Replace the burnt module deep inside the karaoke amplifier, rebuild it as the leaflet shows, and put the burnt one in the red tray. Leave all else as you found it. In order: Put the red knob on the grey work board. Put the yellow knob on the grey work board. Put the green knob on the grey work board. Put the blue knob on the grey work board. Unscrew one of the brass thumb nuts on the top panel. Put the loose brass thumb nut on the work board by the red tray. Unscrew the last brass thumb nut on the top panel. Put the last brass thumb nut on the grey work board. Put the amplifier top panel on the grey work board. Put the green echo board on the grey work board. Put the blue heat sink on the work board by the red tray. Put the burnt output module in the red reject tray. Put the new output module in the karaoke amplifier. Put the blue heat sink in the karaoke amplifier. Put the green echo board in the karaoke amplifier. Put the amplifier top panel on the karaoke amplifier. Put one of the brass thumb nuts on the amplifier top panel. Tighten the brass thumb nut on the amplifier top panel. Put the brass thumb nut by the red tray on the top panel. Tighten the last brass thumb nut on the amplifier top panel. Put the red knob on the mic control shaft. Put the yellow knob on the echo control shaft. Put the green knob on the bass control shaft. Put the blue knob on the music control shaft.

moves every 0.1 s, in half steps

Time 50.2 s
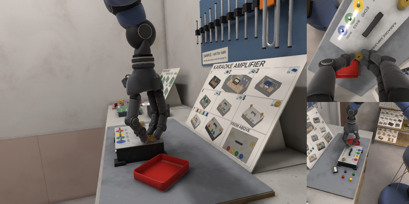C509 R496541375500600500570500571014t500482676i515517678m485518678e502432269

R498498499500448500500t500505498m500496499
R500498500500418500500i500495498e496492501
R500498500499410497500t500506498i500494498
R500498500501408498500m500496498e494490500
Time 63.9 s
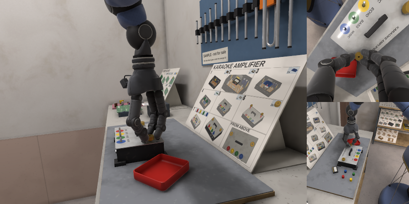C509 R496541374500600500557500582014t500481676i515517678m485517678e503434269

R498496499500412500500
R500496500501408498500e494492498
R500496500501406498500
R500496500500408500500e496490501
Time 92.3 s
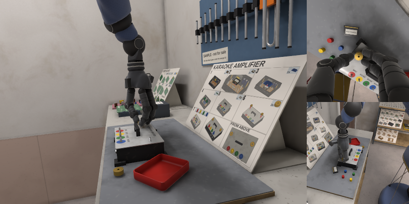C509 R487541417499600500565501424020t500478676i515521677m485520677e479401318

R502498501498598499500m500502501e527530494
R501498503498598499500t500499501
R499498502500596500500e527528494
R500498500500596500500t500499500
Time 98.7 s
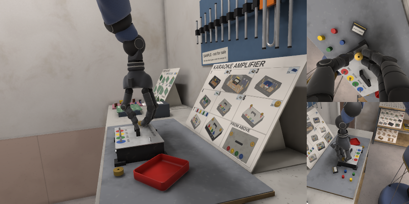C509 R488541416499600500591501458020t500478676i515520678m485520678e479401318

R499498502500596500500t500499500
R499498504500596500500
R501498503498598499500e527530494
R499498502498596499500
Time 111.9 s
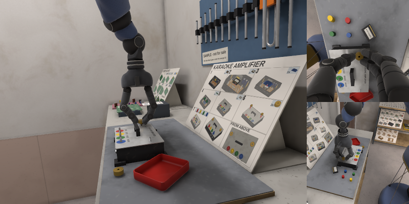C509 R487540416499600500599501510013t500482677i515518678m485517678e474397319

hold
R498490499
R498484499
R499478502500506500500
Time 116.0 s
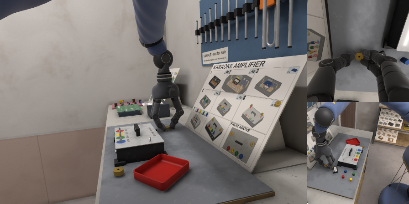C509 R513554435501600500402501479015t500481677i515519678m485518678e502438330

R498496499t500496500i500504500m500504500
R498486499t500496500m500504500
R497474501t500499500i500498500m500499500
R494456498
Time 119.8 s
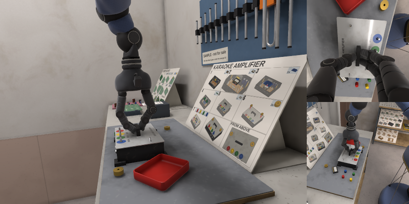C509 R486540394500600500402500479006t500486676i515514677m485514678e499423290

R497482501
R497476501
R497474501
R501472503
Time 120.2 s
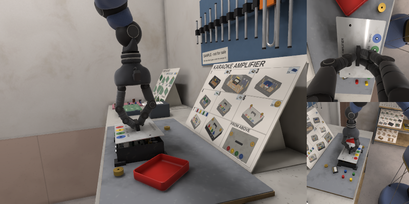C509 R486536394500600500402500479006t500486676i515514677m485514678e498421290

R510470503
R531474508
R555482513e498498506
R574494517e502504513
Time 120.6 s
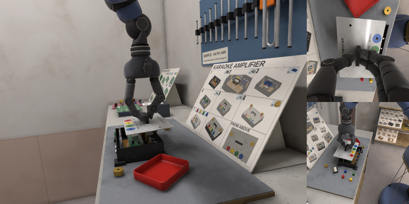C509 R496531396499600500402499479006t500486676i515514677m485514678e497419289

R586504519e509514518
R590516520e514522523
R588526520e517526526
R576542518e521532528
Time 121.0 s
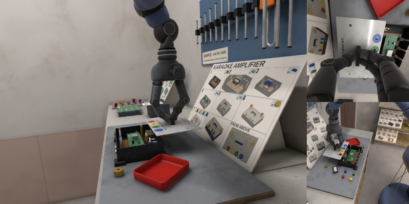C509 R516536400499600500402499479006t500486676i515514677m485514678e499423295

R560554515
R537558510
R518552504
R504538501
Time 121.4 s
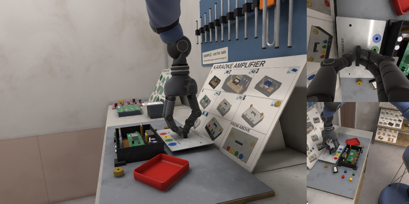C509 R524549402499600500402499479006t500486676i515514677m485514678e504431299

R499524502
R497516501
R497510501501500498500
hold
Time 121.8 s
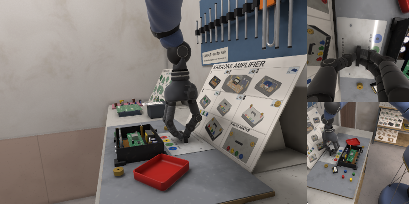C509 R524552402500600500402500479006t500486676i515514677m485514678e505433299

hold
Rt500511495i500491496m500490496
Rt500500501i500499500m500499500
Rt500499500i500501500m500501500
Rt500497500i500503500m500503500
hold
R496496499
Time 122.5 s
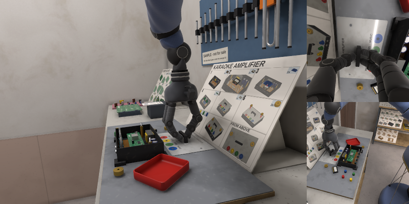C509 R524553402500600500402500479012t500483676i515517678m485517678e505434299

R496484499i500501500m500501500
R496474501500498500500t500496500i500503500m500505500e493486502
R494462500500482500500t500494500i500505500m500506500
R489452501500460500500t500494500
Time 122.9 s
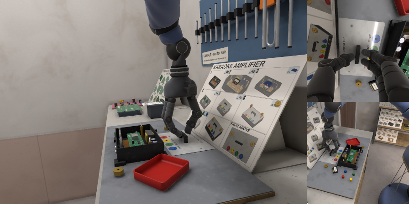C509 R523549402500600500403500477017t500480676i515519678m485520678e503430299

R478454497500438500500
R466464494498424499500i500502501e476462497
R463474492500418500500e476462497
R460482494500418500500
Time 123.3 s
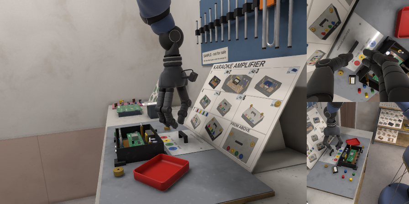C509 R517540401500600500432500427026t500475676i515523678m485523678e498421297

R463488492500418500500
R463490492500418500500
R462492494500418500500e480474498
R462492494500416500500e479472500
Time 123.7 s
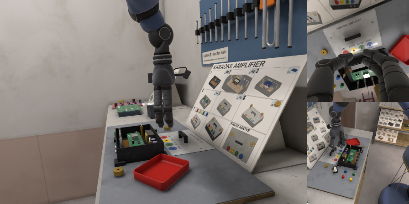C509 R510538399500600500480500402026t500475676i515524678m485523678e493414296

R462494494500416500500e482476498
R464494493500418500500e484478499
R464496493500418500500e484480499
R464496495500418500500e484480499
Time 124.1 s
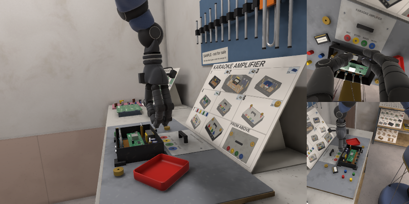C509 R502538398500600500551500414026t500475676i515524678m485523678e488408296

R463498492500418500500e502504492
R461498492499416502500e511512487
R461498492499416502500
R456498492500418500500
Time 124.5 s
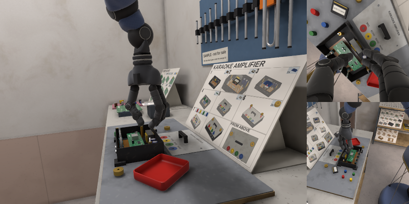C509 R495538396500600500589500454026t500475676i515524678m485523678e487407294

R452498493500420500500
R454502492500426500500e484484503
R468510494500446500500
R482512496500468500500
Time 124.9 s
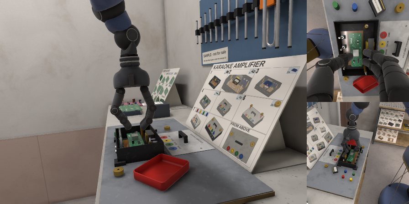C509 R485538394500600500599500511026t500475676i515524678m485523678e484403295

R490510499499486502500
R496506501499496502500
hold
hold
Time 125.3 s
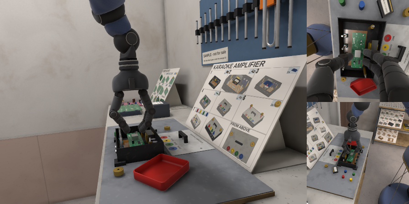C509 R484541394499600500598501521026t500475676i515524678m485523678e484404295

hold
hold
R497498501
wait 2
R497502501
R497508503
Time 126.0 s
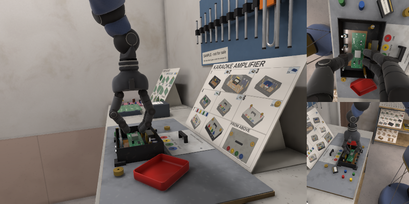C509 R484542394499600500598501521026t500475676i515524678m485523678e485404295

R497514503
R497518501
R498514499
R498508499t500503501i500495500m500496500
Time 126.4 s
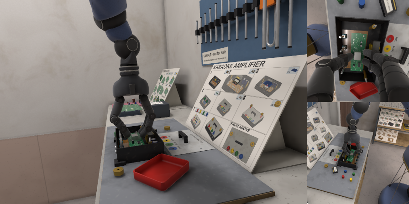C509 R484545394499600500598501521026t500475676i515524678m485523678e486406297

R497502501t500504501i500494500m500495500
R497500501t500504500i500494499m500495500
R497500501t500506500i500494500m500495500
Rt500501500i500499500m500495500
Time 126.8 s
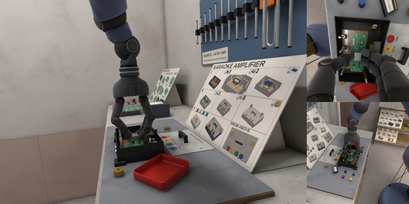C509 R484546394499600500598501521017t500479677i515518679m485519679e487406297

Rt500504499i500497499m500497499
Rt500509496i500493497m500494497
Rt500513494i500491496m500492496
Rt500512495
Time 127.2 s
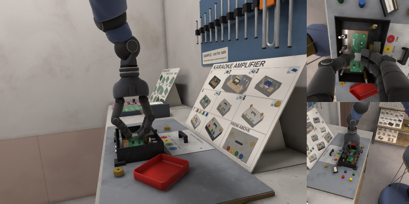C509 R484546394499600500598501521015t500480676i515517678m485518678e487407297

R497496501t500512496i500490497m500491497
R497488501
R497480501
R498476499
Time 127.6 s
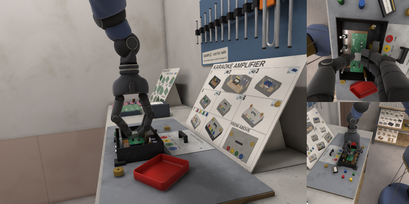C509 R484543394500600500598500521015t500481677i515517678m485518678e486406296

R497474501500502500500
R498470506500506500500e489486496
R500466515500510500500
R503470537500520500500
